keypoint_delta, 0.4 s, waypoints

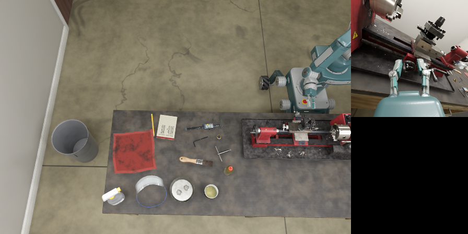R 773 1434 635, -10 10 -99, -85 -53 3, 32. Base. Camera 2437, 0 93 37, 100 0 0

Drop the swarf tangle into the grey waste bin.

R507478480472506500504474501 B500500500
